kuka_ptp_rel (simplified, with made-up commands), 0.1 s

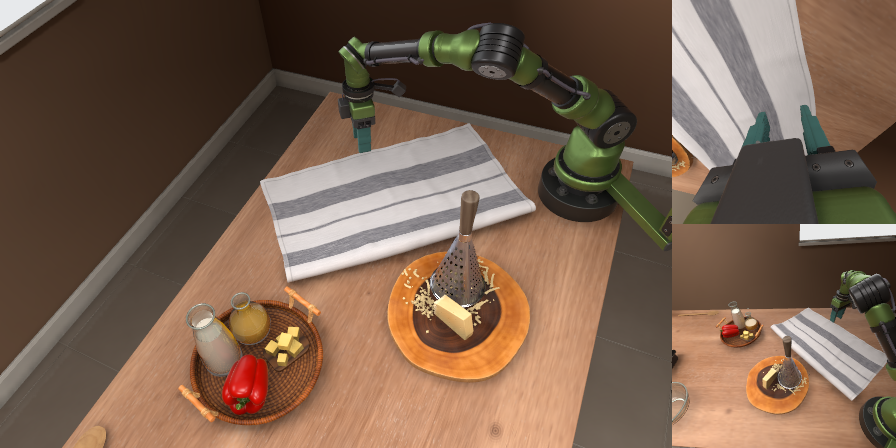R joints 5 48 -48 82 16 82 -74, 411 -273 94, 2 5 -100, -15 -99 -5, 46. Camera 712 646 957, -14 -62 -77, -94 32 -9

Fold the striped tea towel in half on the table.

PTP_REL {A1 1.60, A2 0.15, A3 0.70, A4 1.10, A5 0.60, A6 -2.60, A7 -2.62}
